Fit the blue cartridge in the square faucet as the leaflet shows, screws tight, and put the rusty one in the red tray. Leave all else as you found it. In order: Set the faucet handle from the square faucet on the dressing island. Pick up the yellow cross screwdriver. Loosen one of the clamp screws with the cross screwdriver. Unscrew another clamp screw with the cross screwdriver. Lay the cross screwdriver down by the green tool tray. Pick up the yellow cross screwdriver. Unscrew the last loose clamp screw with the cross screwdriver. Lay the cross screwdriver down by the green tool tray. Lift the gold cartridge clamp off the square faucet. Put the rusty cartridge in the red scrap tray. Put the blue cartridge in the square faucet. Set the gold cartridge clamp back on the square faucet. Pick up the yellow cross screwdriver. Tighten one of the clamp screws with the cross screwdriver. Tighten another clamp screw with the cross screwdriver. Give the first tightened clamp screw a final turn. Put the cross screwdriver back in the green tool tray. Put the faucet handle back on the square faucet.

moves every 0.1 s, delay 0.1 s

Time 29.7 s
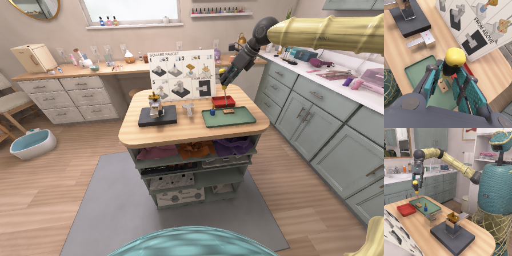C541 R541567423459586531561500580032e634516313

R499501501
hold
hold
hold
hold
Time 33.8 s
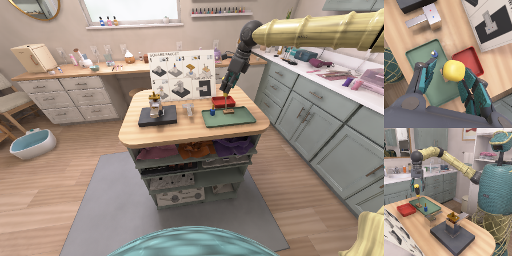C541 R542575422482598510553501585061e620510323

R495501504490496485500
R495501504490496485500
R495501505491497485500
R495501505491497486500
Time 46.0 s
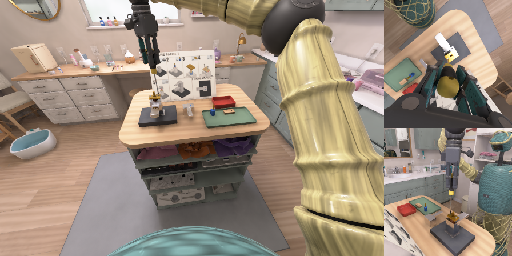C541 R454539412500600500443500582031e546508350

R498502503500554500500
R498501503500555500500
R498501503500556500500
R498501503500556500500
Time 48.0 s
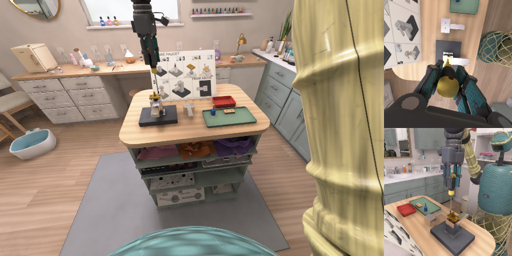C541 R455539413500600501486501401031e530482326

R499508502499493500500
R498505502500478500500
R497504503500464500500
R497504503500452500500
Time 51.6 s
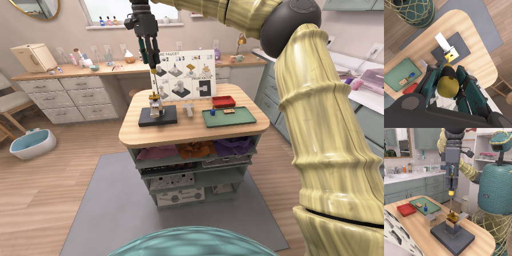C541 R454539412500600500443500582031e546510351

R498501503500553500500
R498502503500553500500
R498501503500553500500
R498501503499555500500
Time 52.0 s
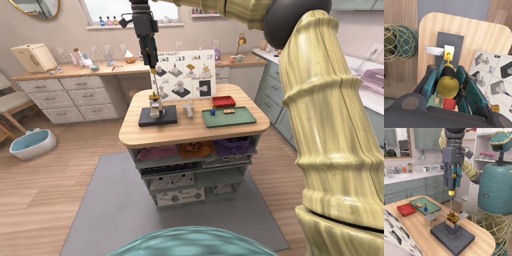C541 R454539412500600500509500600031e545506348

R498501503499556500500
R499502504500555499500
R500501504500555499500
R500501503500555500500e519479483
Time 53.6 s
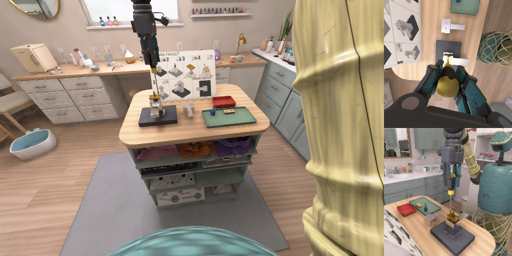C541 R455539413499600500487500401031e530483326

R499509501500495499500
R499505502500480500500
R499504504499465500500
R498504504499452500500
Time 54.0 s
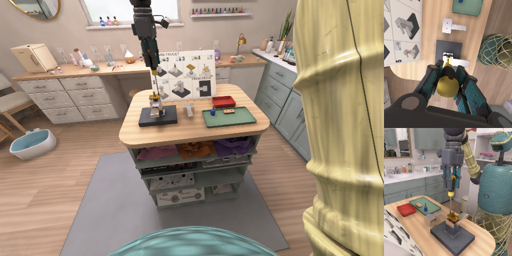C541 R455541413500600500512500401031e533484329

R498504504499445500500
R498504503500444501500
R497504503500444501500
R497504502499443501500
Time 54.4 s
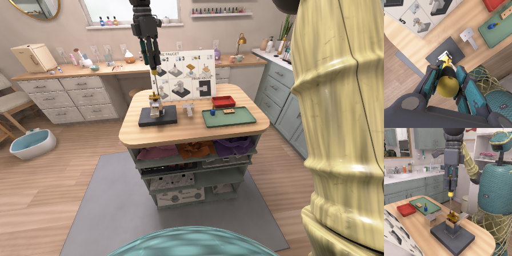C541 R455541413500600501581500441031e538491336

R497504502499443501500
R497504502499444501500
R498504501499443501500
R498504502499443500500
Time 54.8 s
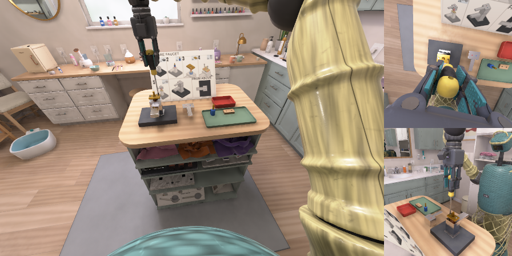C541 R454541413500600501598499520031e542498342

R498504501499443500500
R498504502499444500500
R499504502499443501500
R500504502498443501500
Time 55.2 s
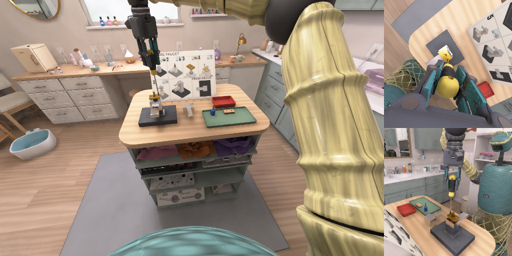C541 R454541413500600501551499586031e545505348

R500504502499444500500
R499504501499445500500
R499504501500446500500
R499504502499447500500
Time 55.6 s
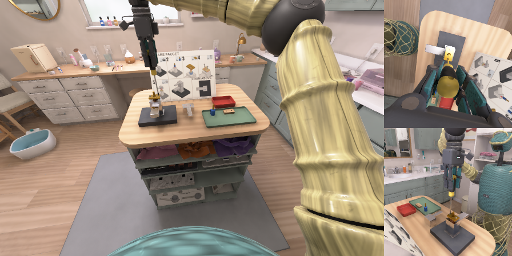C541 R454541412500600501472499596031e547511352

R500504502499446500500
R500504503499446500500
R500504503500446500500
R500504503500447500500
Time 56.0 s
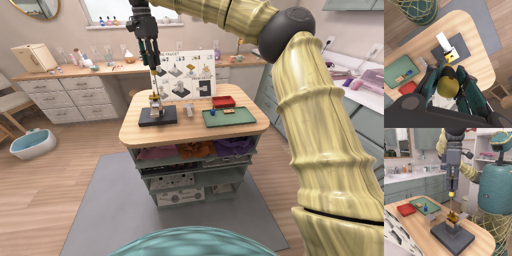C541 R454541412500600500412500548031e547517355

R500504503500452500500
R500504503500472500500
R499504503500491500500
hold
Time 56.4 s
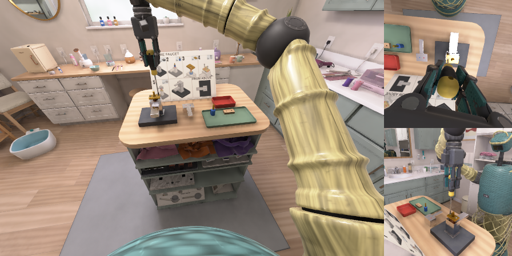C541 R455541412499600500400499506031e548520356

R498504503500499499500
hold
hold
R499500502e527494496
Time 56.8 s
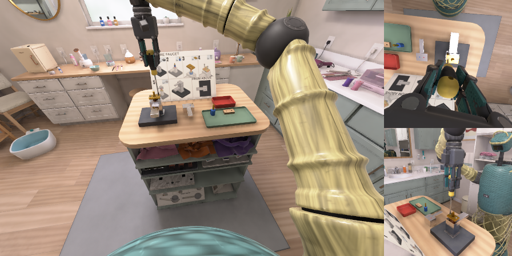C541 R455541412500600500400500505031e548520356

R499496502500503500500e526488493
R498495502500522500500
R497497501500542499500
R497501502500551499500
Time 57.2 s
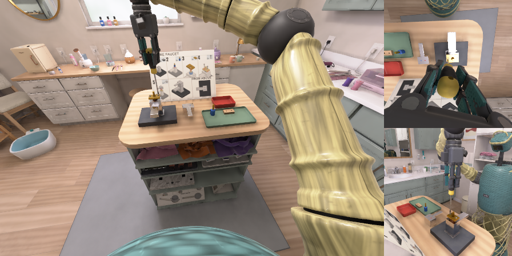C541 R454539412500600500407500537031e547514354

R497502503500552500500
R498501503500553500500
R499501503500553500500
R498501503500552500500
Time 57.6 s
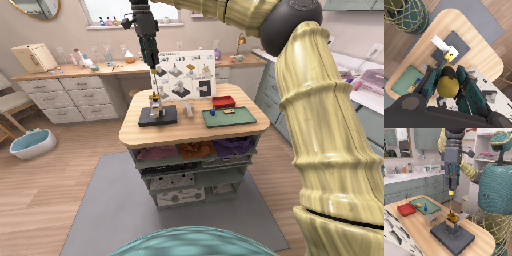C541 R454539412500600500461500592031e546509350

R497501503500552500500
R498501503500554500500
R498501503500555500500
R499501503500555500500
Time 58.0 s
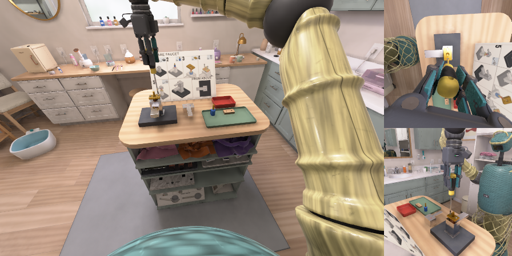C541 R454539413500600500539500592031e544503346

R499501503500555499500
R499501503500556499500e519480484
R499501503500556500500
R500501503500556500500
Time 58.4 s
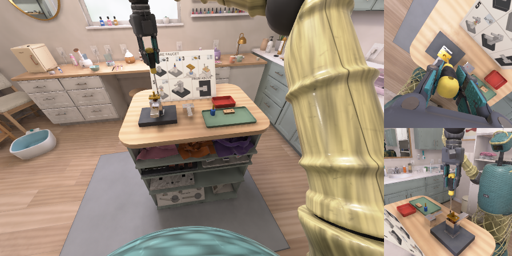C541 R454539413500600500594500533031e541497341

R500501503500556500500
R500501503500555499500
R500500502500556499500
R500501502500555499500e514478480
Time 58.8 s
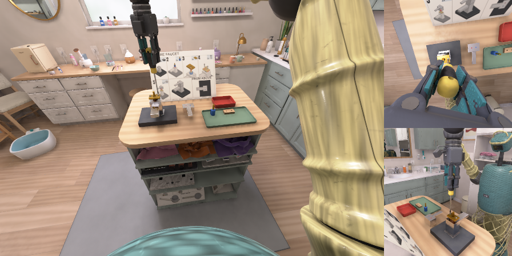C541 R455539413500600500588500452031e537490335

R500501502500555500500
R500501501500556500500
R500501501500556499500
R500501502500549499500e515486486
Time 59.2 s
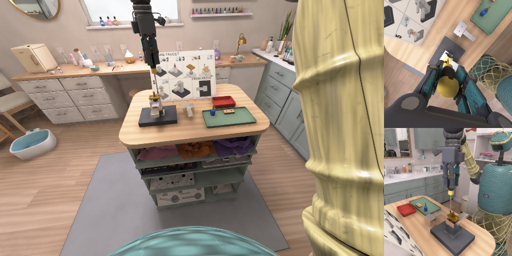C541 R455539413500600500533500406031e533485330

R498501502500538499500e526495496
R499505502500524500500
R500509503500511500500
R499508502499495500500e525494497
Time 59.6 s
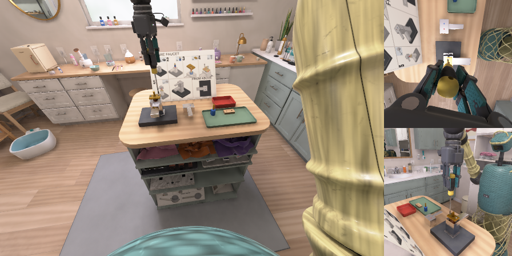C541 R455540413500600500485500401031e532484328

R498506501499479499500e527498500
R497506502499464499500
R498506503499452499500
R498506504498446500500
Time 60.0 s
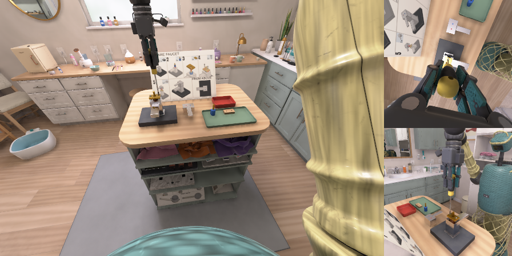C541 R455540413501600501531501405031e535486331

R499505504499444501500
R498504503500444501500
R497504502500443501500
R496504502500443500500
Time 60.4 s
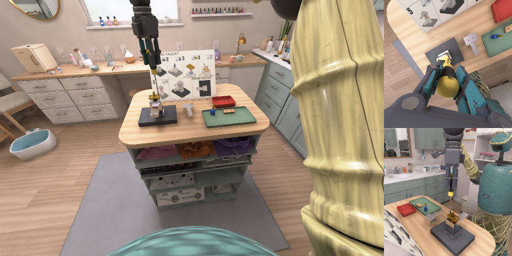C541 R454540413500600501591500459031e539493338

R497504502499444500500
R498504502499444501500
R498504502499444501500
R498504502499443501500
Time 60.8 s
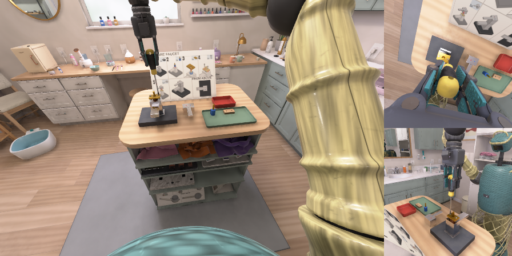C541 R454540413500600501592499540031e543500344

R498504501499444501500
R498505501499444500500
R499504501499444500500
R499504501499444500500
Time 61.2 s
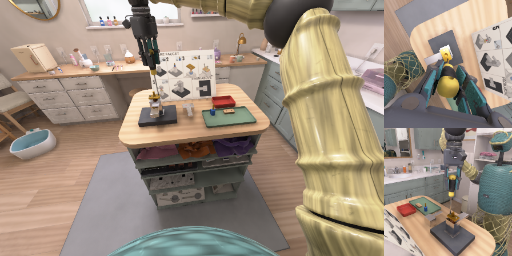C541 R454541412500600501532499595031e546507349

R499504501499445500500
R499504502499446500500
R500504502499447500500
R500504502499447500500
